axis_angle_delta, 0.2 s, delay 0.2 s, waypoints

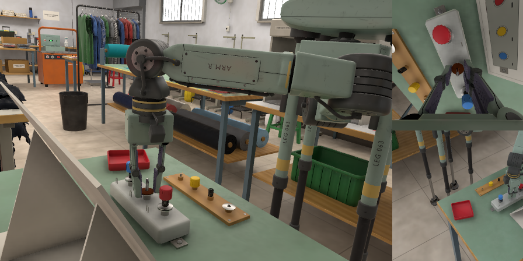R 723 -184 866, 0 0 -100, 83 -55 0, 26. Camera 1133 233 1143, -77 -58 -27, -61 79 7

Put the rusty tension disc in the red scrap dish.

position: 0.0 0.0 1.0; rotation: -0.41 0.06 0.91 0.3; gripper: 1.7
